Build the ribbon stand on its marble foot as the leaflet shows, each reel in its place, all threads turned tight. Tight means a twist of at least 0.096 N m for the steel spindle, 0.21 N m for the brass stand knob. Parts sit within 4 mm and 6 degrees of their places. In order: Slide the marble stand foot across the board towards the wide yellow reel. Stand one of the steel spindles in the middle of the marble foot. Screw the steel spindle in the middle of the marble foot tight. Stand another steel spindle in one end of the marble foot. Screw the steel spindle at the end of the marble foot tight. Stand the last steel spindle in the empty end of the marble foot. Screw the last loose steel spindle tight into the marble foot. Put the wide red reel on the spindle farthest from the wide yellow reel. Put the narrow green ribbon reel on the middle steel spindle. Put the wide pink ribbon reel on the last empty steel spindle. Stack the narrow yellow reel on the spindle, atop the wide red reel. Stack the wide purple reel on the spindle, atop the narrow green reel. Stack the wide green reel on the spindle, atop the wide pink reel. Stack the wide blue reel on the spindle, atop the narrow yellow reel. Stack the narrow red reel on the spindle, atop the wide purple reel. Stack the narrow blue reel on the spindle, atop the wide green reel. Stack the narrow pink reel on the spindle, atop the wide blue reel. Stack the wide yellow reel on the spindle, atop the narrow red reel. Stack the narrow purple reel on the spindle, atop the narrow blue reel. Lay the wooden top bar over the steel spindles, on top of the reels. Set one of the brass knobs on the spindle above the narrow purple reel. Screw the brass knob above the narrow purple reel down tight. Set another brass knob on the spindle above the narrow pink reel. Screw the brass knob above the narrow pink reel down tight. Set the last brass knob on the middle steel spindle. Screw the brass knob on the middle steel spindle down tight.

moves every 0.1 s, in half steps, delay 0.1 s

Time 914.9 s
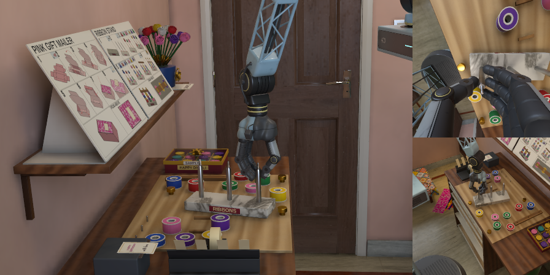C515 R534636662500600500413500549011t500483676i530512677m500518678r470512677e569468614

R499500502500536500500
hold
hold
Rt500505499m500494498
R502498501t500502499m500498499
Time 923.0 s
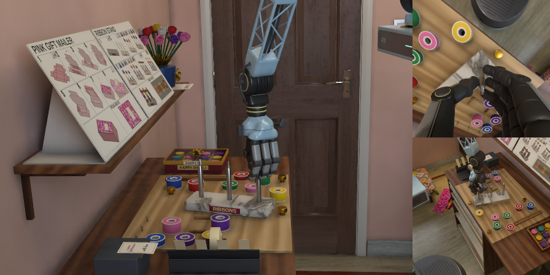C515 R534637662501600500535499406011t500483675i530511677m500518679r470510676e568467615

R502500501500584500500t500504499
R502500501500584500500e504506489
R502500501500584500500
R500500500500584500500
R500500500501584498500m500493498
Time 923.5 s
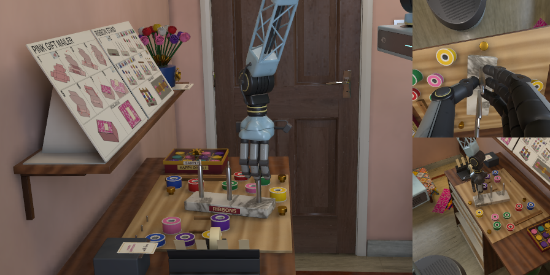C515 R534636662500600500459500409012t500483676i530512677m500518679r470510676e569468614

R500500500501584498500t500503499i500501500r500501501
R500500500500584500500
R500500500500584500500
R500502500500584500500t500503499m500494498e505504491
R500502500500584500500t500502499
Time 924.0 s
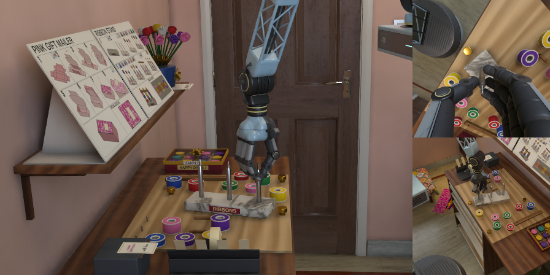C515 R534636662501600500407500463012t500483676i530512677m500518679r470511677e569468613

R500500500500586500500r500501500
R500500500500586500500
R500500500500584500500t500504499m500493498r500500499
R500500500500582500500i500499500
R500500500500572500500t500505498m500492497r500499500e502506492
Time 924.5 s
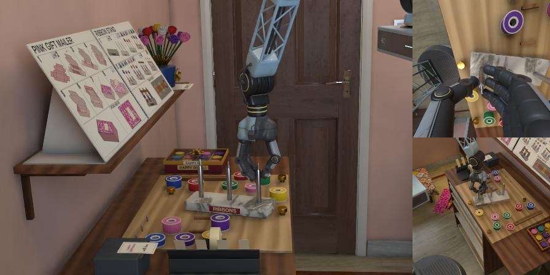C515 R534637662500600500408500540012t500482676i530512677m500518679r470511677e569469612

R500500500500560500500
R500502500500536500500
hold
hold
R500498500t500504499m500494498
